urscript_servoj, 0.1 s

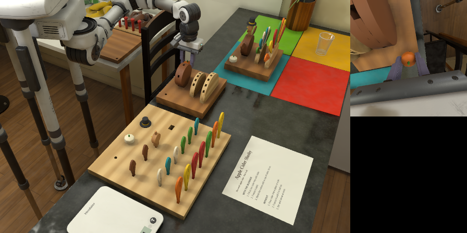R joints -75 100 76 118 74 98 66, 637 100 73, 0 1 -100, -92 38 0, 32. Torso joints 687. Base. Camera 691 -1056 844, -6 73 -68, 99 10 2
servoj([-1.3035, 1.7531, 1.3236, 2.0674, 1.2956, 1.7019, 1.1603])
rq_move(182)
set_torso([0.687])
set_base([0.000, 0.000, 0.0000])

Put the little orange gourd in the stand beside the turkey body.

servoj([-1.3043, 1.7469, 1.3329, 2.0724, 1.3050, 1.6959, 1.1594])
rq_move(255)
